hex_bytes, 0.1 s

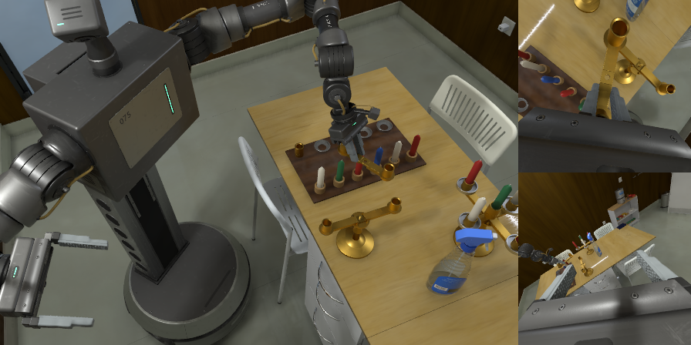R -297 616 283, 95 30 3, -2 16 -99, 110. L 223 940 798, 32 90 -29, -66 -1 -75, 22. Camera 1195, -5 78 62, 100 6 0

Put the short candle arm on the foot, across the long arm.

80080080080080080000081A8B587779F7F28C5FFF
